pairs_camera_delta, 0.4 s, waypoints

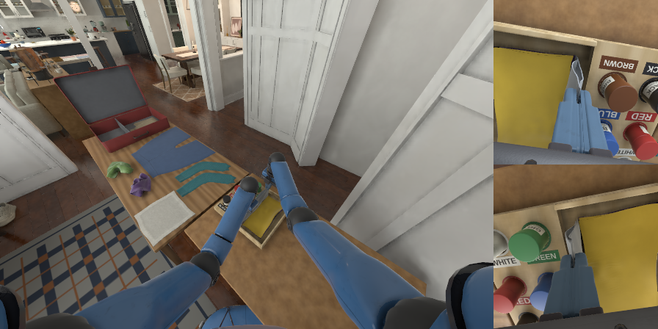R 123 126 937, -9 66 75, 75 53 -38, 2. L -7 234 828, -8 67 74, -75 -53 39, 2. Base. Camera 876, -1 -72 -69

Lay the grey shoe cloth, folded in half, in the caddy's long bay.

R: position x=+49 y=+70 z=+12 rotation rx=+3.9 ry=-3.3 rz=+3.0 grip=-1 | L: position x=+49 y=+70 z=+10 rotation rx=+4.1 ry=-3.1 rz=+3.4 grip=-1 | base forward=+0 left=+0 turn_left=+0.0
